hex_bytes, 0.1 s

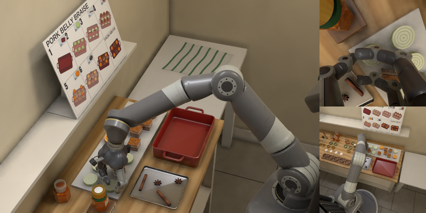R -199 1326 1138, -16 98 -7, -58 -3 81, 68, tips 0 -47 176, 30 -21 141, 0 45 178, -30 -21 141. Base. Camera 1376, -1 65 76, 100 1 0

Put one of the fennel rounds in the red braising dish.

7FF7F68398008008008CC800800800800800800800800800800800800800800800
